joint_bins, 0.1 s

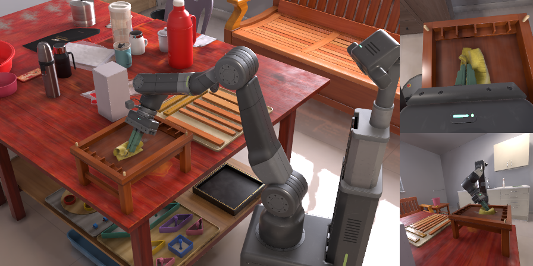R joints 13 31 74 38 70 89, 599 -49 166, 26 53 -80, 91 -42 2, 3. Torso joints 295. Base. Camera -37 1224 1201, 24 -79 -57, -96 -28 -1

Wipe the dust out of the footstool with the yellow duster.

133 128 128 128 131 124 1 128 128 128 128
